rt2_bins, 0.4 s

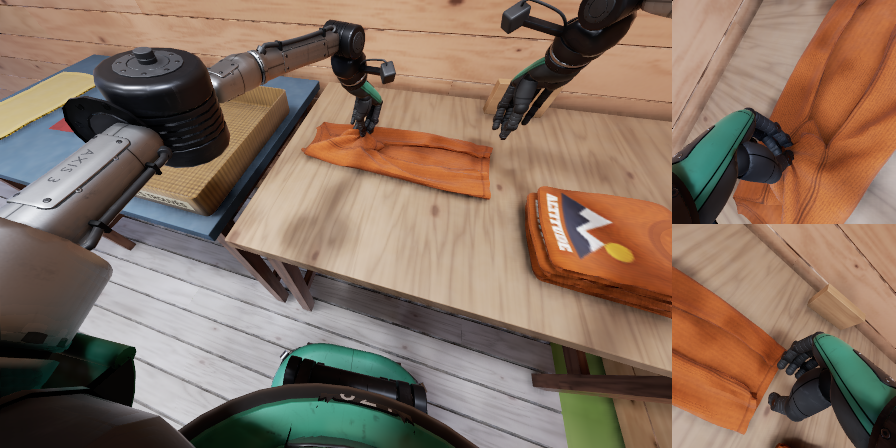R 646 -234 920, -24 3 -97, 96 -12 -24, 34, tips 15 22 124, 22 71 125, 4 71 125, -13 72 122, -28 74 109. L 696 66 845, -19 14 -97, -80 55 24, 0, tips 19 -48 121, 24 -59 126, 4 -53 124, -13 -50 122, -28 -52 109. Base. Head 11 46. Camera 160 16 1219, 53 14 -84, 20 -98 -4

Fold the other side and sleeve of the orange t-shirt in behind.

0 128 128 128 128 128 128 164 128 128 128 128 128 128 128 128 128 128 128 128 128 128 128 118 132 134 132 136 132 255 128 128 128 128 128 128 128 128 128 128 128 128 128 128 128 128 128 128 128 128
